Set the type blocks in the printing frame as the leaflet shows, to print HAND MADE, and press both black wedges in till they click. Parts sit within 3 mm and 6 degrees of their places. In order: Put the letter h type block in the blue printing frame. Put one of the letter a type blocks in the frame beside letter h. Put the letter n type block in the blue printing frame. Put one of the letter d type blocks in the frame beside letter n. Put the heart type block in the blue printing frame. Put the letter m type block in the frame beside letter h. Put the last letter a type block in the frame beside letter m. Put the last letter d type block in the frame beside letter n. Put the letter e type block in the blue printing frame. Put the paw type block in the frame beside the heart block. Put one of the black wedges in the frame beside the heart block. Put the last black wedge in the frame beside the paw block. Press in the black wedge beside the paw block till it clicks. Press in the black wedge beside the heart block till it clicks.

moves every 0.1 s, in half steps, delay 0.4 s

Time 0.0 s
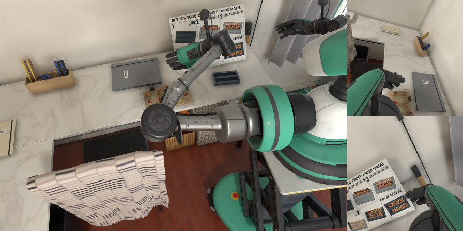C554 R616676488412548503517525595096t515488623i521606624m504606625r487607622l472604602e687701406 L503652433485560578591478534096t515512623i521394624m504394625r487393622l472396602e484634338

hold
B500501503
B501503510
B501506520
B502509531
B503512540
B503515549
B503517557
B503519564
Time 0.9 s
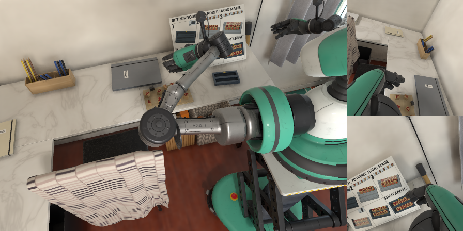C554 R605676488412548498511525596096t515488623i521606624m504606625r487607622l472604602e681701410 L495652426481560577589478539096t515512623i521394624m504394625r487393622l472396602e482634331

R499498498 B503520570
B504522574
B504523577
B504524580
B504524581
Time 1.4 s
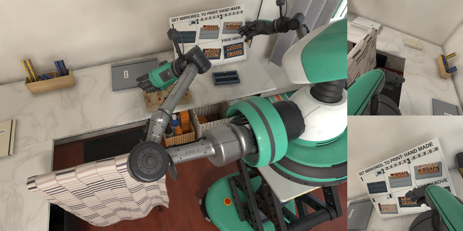C554 R563676483415548478489525596096t515488623i521606624m504606625r487607622l472604602e655701424 L470652399464560571578478558096t515512623i521394624m504394625r487393622l472396602e478634302

B504524579
B504523576
B504521573
B503520568
B503519562
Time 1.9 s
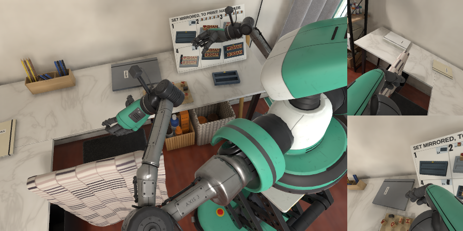C554 R510676462425548454462525589096t515488623i521606624m504606625r487607622l472604602e616701432 L446652354445560558558478579096t515512623i521394624m504394625r487393622l472396602e483634264

B503516555
B503513546
B502511537
B502508527
L503498501 B501505517
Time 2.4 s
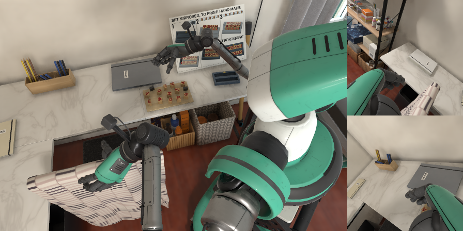C554 R473676433439548437441525577096t515488623i521606624m504606625r487607622l472604602e583701430 L438652312432560542537478590096t515512623i521394624m504394625r487393622l472396602e496634235

B501502507
hold
hold
hold
hold
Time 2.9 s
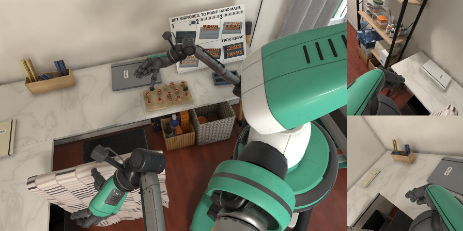C554 R462676421445548432434525571096t515488623i521606624m504606625r487607622l472604602e571701428 L438652297429560536529478593096t515512623i521394624m504394625r487393622l472396602e502633225

hold
Rm500499500
Ri498500500m500485500r500492501l500499501
Ri496500500m500453485r500462496l502480507
Ri495500500m501446465r502438471l505448498
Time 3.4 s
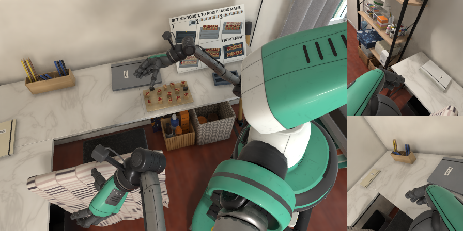C554 R462676421445548432434525571096t515488623i521606624m504606625r487607622l472604602e571701428 L438652297429560536529478593096t515512623i521394624m504394625r487393622l472396602e502633225

Rm502460454r502448450l507438471
Ri498500500m502484465r503476452l505460452
Rr501496474
Rl500501483
Rm500499499r500500498l501500498
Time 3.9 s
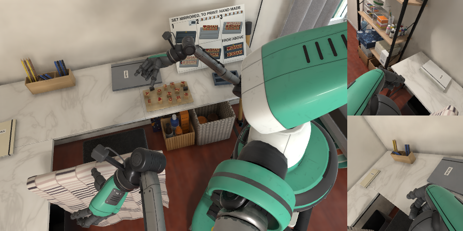C554 R462676421444548432434525571073t515488623i516604624m505548591r489544593l477551599e571701428 L438652298429560536529478593096t515512623i521394624m504394625r487393622l472396602e502633225

R503498505505494497500t500505501i500495501r500500499l500501498
R508492516512486492500t500511502i500489502
R516488528520476487500t500512501i500488501
R522486536529466483500t500512500i500487500
R525484541535462481500t500510500i500489500
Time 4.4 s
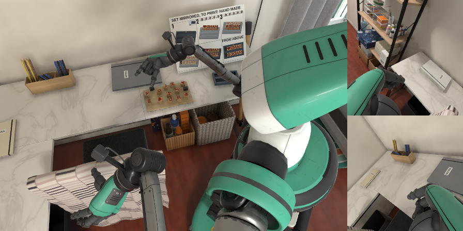C554 R463676421446550432433524570070t515489623i515604624m506544574r490540567l479538561e571700428 L438652298429560536529478593096t515512623i521394624m504394625r487393622l472396602e502633225

R528486542537460480500t500511500i500488500
R527488540538460484500t500512500i500488500
R527492540539460486500t500510500i500488500
R528494539541462489500t500509500i500493500
R528494539542462491500t500509500i500495500
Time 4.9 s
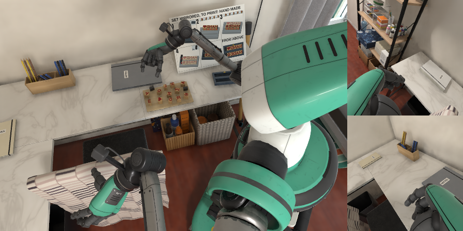C554 R469673431476574437418519554041t515508625i515583626m506543574r490540566l478539560e567687439 L438652298429560536529478593096t515512623i521394624m504394625r487393622l472396602e502633225

R530496538543462493500t500500499
R532496537543462495500t500504499i500491499m500500498r500500498l501500498
R532498537543464500500t500503500i500498500m500501500r500500499l501500500
R533502538544464502500t500504500i500497499m500501500
R535520537544464504500t500500501i500503500m500500501r500500501
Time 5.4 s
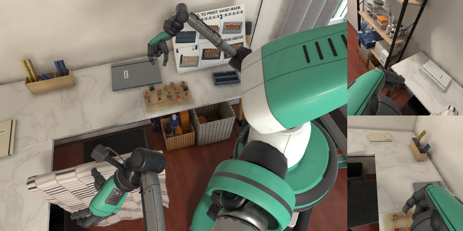C554 R478673443503594467404512526021t515521624i516571626m506543574r490540566l478539560e567675446 L438652298429560536529478593096t515512623i521394624m504394625r487393622l472396602e502633225

R535546537543464507500t500501500
R530576533538470506500i499502501
R522598526528478505500t500501500
R518610519522482507500
R517614518519484507500
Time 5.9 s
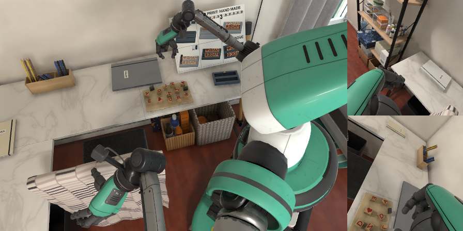C554 R487678455505599510400505496018t515523625i516569625m506544574r490540566l479539560e578675450 L438652298429560536529478593096t515512623i521394624m504394625r487393622l472396602e502633225

R517614518519486507500
R516612516517486508500
R514598514514488507500
R512578511511490505500
R507548507508494504500
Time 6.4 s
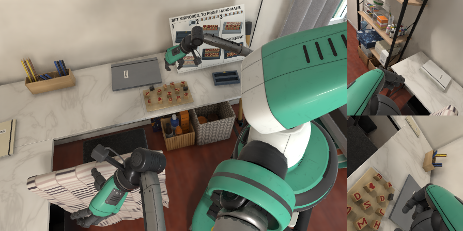C554 R492707461496595531402502480017t515524625i515570626m506543574r490540566l479539560e598683447 L438652298429560536529478593096t515512623i521394624m504394625r487393622l472396602e502633225

R504520502
hold
hold
hold
hold
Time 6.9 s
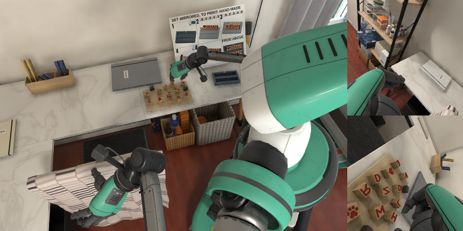C554 R494724464489591539404500472017t515524625i515570626m506543574r490540566l479539560e606685445 L438652298429560536529478593096t515512623i521394624m504394625r487393622l472396602e502633225

R485520510500498500500
R472538519500496500500
R467544522500496500500
R470540520500496500500
R483532511
R495524503
R500516500
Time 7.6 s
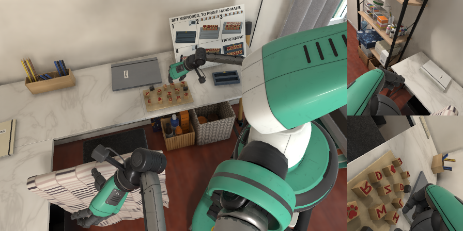C554 R491730467488591539404500471017t515524625i515570626m506543574r490540566l479539560e600688443 L438652298429560536529478593096t515512623i521394624m504394625r487393622l472396602e502633225

R502512499
R500508500
hold
hold
hold
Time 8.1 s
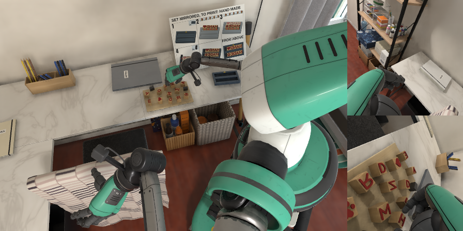C554 R487737469488591538405500469017t515524625i515570626m506543574r490540566l479539560e597691442 L438652298429560536529478593096t515512623i521394624m504394625r487393622l472396602e502633225

hold
Rt500503500i500495500
Rt499506500i500493500
Rt500505500i501493500
Rt500505500i501492500
Rt500503499i500495498
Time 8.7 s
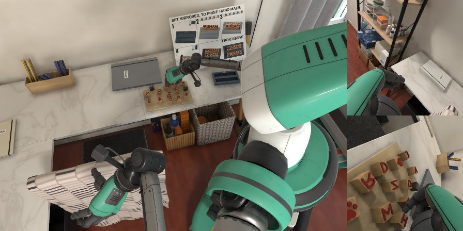C554 R487738469487591539405500469016t515525625i515569626m506543574r490540566l479539560e597691442 L438652298429560536529478593096t515512623i521394624m504394625r487393622l472396602e502633225

Rt501507498i501491497m500500498r500500498l500500498
Rt502513496i502488496m500500497r500500497
Rm500500497r500500497l500500497
R502494499t501513496m500500497r500500497
R502470499t501512497i502488496m500500497r500500497l501501498
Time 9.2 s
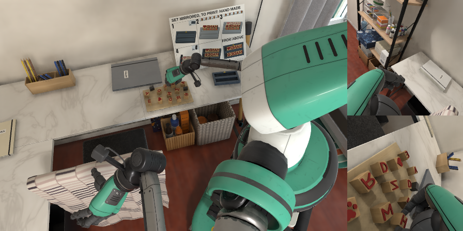C554 R487738469487591539405500469011t515528625i515563626m506544574r490540566l479539559e597691442 L438652298429560536529478593096t515512623i521394624m504394625r487393622l472396602e502633225

R508444504m500500497r500500497l501501498
R539440522
R576454538500498500500m500500497r500500497l500500498
R602472545500486500500
R613484540499474498500m500500497r500501497l500500498
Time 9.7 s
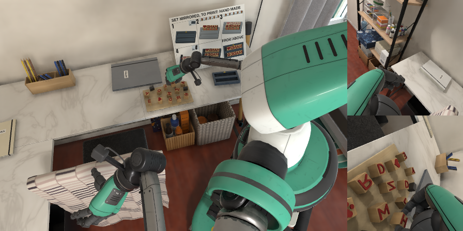C554 R488732469487591539405500470009t515529624i516563626m506544569r490540561l479540555e598689443 L438652298429560536529478593096t515512623i521394624m504394625r487393622l472396602e502633225

R615490531496458498500
R611490522495446496500i501488497m500501497l500501498e563422501
R606490518495440496500e545456492
R608492517495440496500t501513497r499501499e532492486
R610492517495440496500
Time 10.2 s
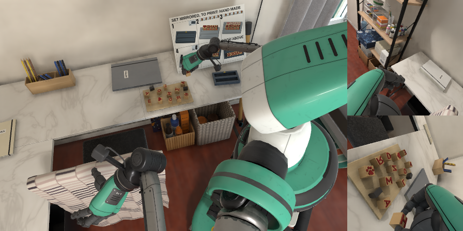C554 R514724479481592535412500452010t515529624i516562625m507544565r490541557l479540552e621669448 L438652298429560536529478593096t515512623i521394624m504394625r487393622l472396602e502633225

R612494516497440495500
R610502517497440495500r500502500
R610510517498440497500
R609520523500440500500e496484508
R605532523499442503500e489482512
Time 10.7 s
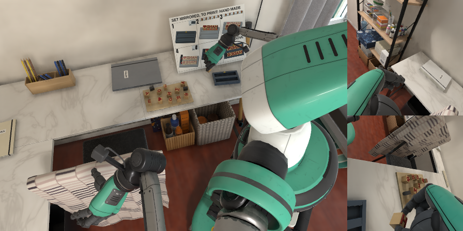C554 R543722483468593519450500413010t515529624i515563626m507545563r490542556l478541551e630666444 L438652298429560536529478593096t515512623i521394624m504394625r487393622l472396602e502633225

R588534520501454504500e489484512
R565528514501466504500e489490509
R536518507498480501500e491496504
Re494498502
hold
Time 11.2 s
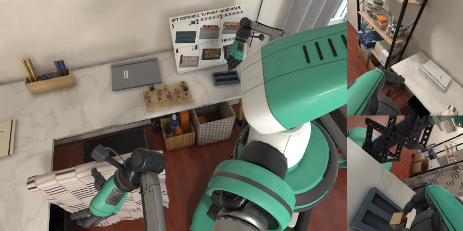C554 R570728488460592500499500400010t515529625i515563626m507545563r490543556l478541551e629664446 L438652298429560536529478593096t515512623i521394624m504394625r487393622l472396602e502634225

R502500499
R500502500
R497506502496498501500
R494510506488494501500
R493514507488494501500
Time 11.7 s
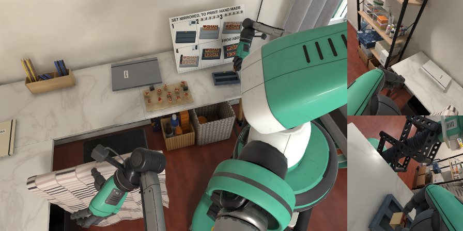C554 R574730488459591496508499400010t515529625i515563626m507545563r490543556l478541551e627663446 L438652298429560536529478593096t515512623i521394624m504394625r487393622l472396602e502633225

R495522503
R502526499
R504520499
R504514499
R506512501
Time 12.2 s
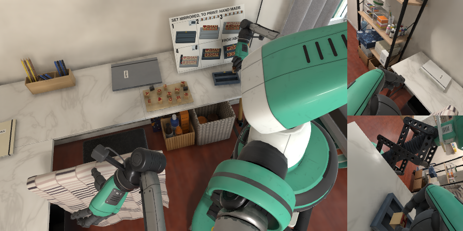C554 R573733489459591488512493401010t515529625i515563626m507545563r490543556l478541551e620669448 L438652298429560536529478593096t515512623i521394624m504394625r487393622l472396602e502633225

R507512500
R504510499
R502506499
hold
hold
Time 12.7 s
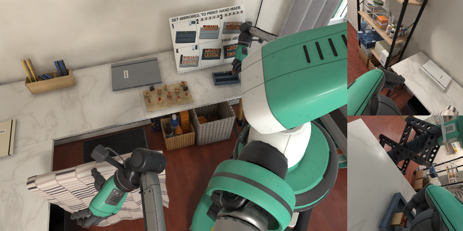C554 R574738489459591489512493401010t515529625i515563626m507545563r490543556l478541551e619671447 L438652298429560536529478593096t515512623i521394624m504394625r487393622l472396602e502633225

hold
R499502498t502506498i501494498
R499500498t500499500i500499500
Ri500501500
R500498500t500499500i500502500
R500492500t500498500i500502500
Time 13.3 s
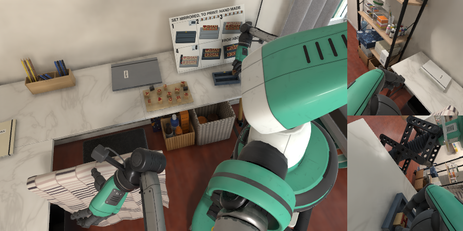C554 R574738489459591489512493401010t514529624i515563626m507545563r490543556l478541551e620672447 L438652298429560536529478593096t515512623i521394624m504394625r487393622l472396602e502633225

R499484498t500497500i500502500
R493466497499500503500t501495500i500505500m500499504r500498503l500500502
R481450496499500506500t501498500i500504499r500499503l500499503
R444458489497502514500m500498507r500498506l501498506e499490503
R408474482497506521500t500501500m500499507r500499504
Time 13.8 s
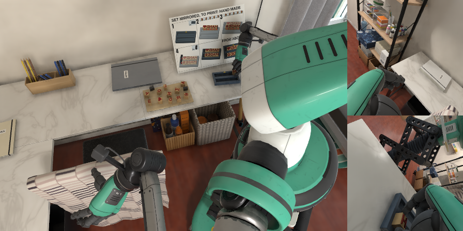C554 R574737489459591489512493401015t514526624i515566626m507545563r490543556l478541551e620671447 L438652298429560536529478593096t515512623i521394624m504394625r487393622l472396602e502633225

R390486480501518519500m500500506r500500504l500500503
R385488479502532513500m500500502r500500502l500500502
R392488479501546504500m500501502r500500502l500500502
R399490479501556497500
R402492479501560494500r500500502
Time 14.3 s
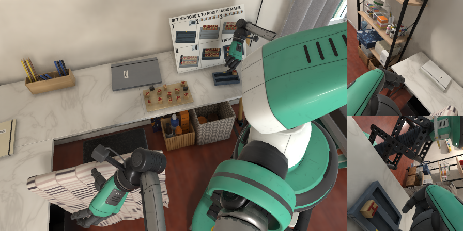C554 R556728486448585491506494400018t515524625i515570625m507543572r490541563l479539557e620671448 L438652298429560536529478593096t515512623i521394624m504394625r487393622l472396602e502633225

R402492479502560496500r500499501e511496498
R406494481501560497500r500499501e504492502
R414496483501560497500
R427500481503560501500
R441506480504560502500
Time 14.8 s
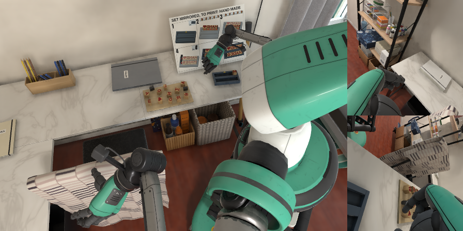C554 R528725481453587518458496409018t515524625i515570625m507544574r490541566l478539559e622672446 L438652298429560536529478593096t515512623i521394624m504394625r487393622l472396602e502634225

R458510480507556503500
R468512481508550504500
R472514480508548504500
R472514480508550504500e484566480
R471514481509552503500
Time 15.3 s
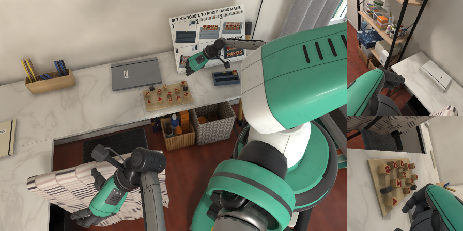C554 R511726477472587541417499444018t515524625i515570625m507544574r490540566l478539559e622669448 L438652298429560536529478593096t515512623i521394624m504394625r487393622l472396602e502634225

R472516483510556501500
R473512485510554501500
R477510487509544499500
R483508490506530498500
R492502496504516499500
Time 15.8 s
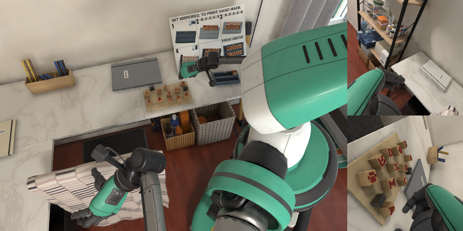C554 R504730472493583555401500488018t515524625i515570625m507544574r490540566l478539559e615686442 L438652298429560536529478593096t515512623i521394624m504394625r487393622l472396602e502634225

R499500498
hold
hold
R502508499
R502516499
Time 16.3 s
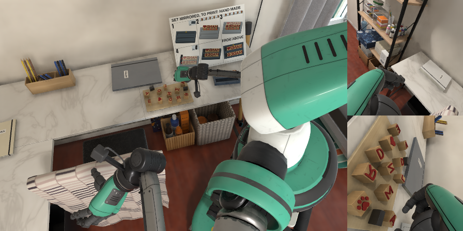C554 R501732470507581558401500512018t515524625i515570625m507544574r490540566l478539559e606697436 L438652298429560536529478593096t515512623i521394624m504394625r487393622l472396602e502634225

R500520500
R501520502
R503518501
R502514499
R500508500
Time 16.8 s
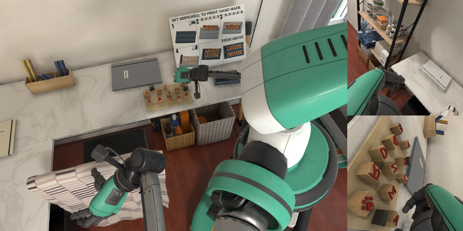C554 R501735470507581559401500512018t515524625i515570625m507544574r490540566l478539559e606698435 L438652298429560536529478593096t515512623i521394624m504394625r487393622l472396602e502634225

hold
hold
hold
hold
Rt500503500i500498500
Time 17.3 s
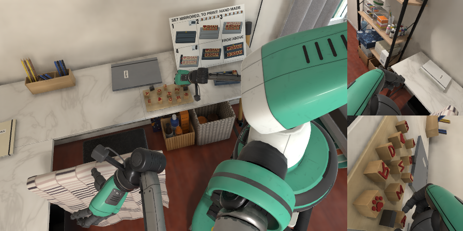C554 R501738470507581559401500511018t515524625i515570625m507544574r490540566l478539559e606698434 L438652298429560536529478593096t515512623i521394624m504394625r487393622l472396602e502634225

Rt500506500i500496500
hold
Rt500505500i500496500
Rt500504500i500496500
Rt500501500i500499500
Rt500505498i500495498m500500499r500500499
Rt501509497i501491497m500500497r500500497l500500497
R500496500t501511496i501489497l501500497
R500472500t501511497i502490498m500500497r500500497
R506446501500504500500m500500497r500500497l501501498
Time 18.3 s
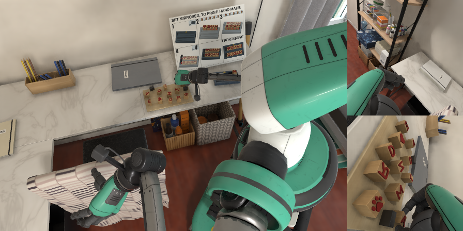C554 R501738470507581559401500511010t515530625i515566626m507544574r490540566l478539559e606698434 L438652298429560536529478593096t515512623i521394624m504394625r487393622l472396602e502634225

R533442509500522500500m500500497l500500498
R560450518500540500500i501490497m500500497r500500497l500500498
R578470522500550500500m500500497l500500498
R587486526500556500500m500500497r500501497l500501498
R591496528500558500500
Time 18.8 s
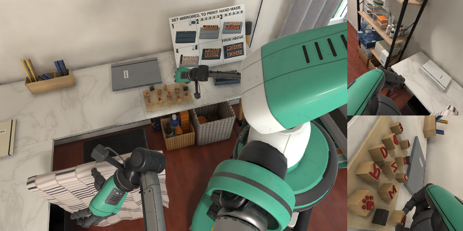C554 R503730471509581558401500515008t515531624i516565625m507544569r490540561l479540555e607697436 L438652298429560536529478593096t515512623i521394624m504394625r487393622l472396602e502634225

R591498528500558500500m500500497r500501498l500501498
R591498528501558497500
R591500528501558497500
R591504528501560497500m500501499r499501499l500501499
R591508531502560499500
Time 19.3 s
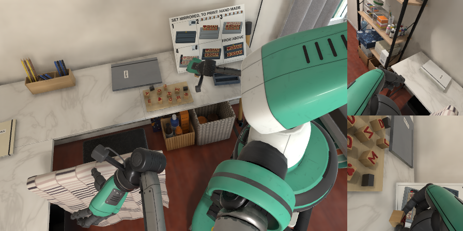C554 R526725477534581547419499559008t515531624i515565625m507544565r490541558l479541553e614697433 L438652298429560536529478593096t515512623i521394624m504394625r487393622l472396602e502634225

R591516531500558500500
R588524527499554498500r500502499e511504491
R573524523501544497500
R553520518501534497500
R528514510
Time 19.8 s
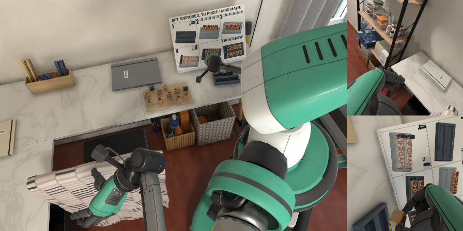C554 R551726484554581523461500592009t515531624i515565625m507545563r490542556l478542551e617699429 L438652298429560536529478593096t515512623i521394624m504394625r487393622l472396602e502634225

R509504503502506499500
hold
hold
R506502501502498499500
R509506503
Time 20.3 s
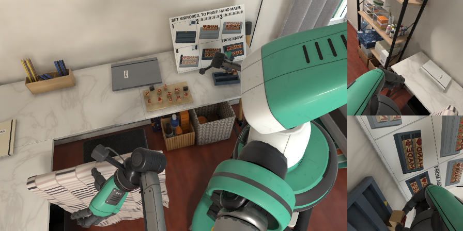C554 R566731488559581506490500599009t515531624i515565625m507545562r490543555l478542551e618700428 L438652298429560536529478593096t515512623i521394624m504394625r487393622l472396602e502634225

R507514503502498499500
R503522501
R502524499
R502520499
R504514499
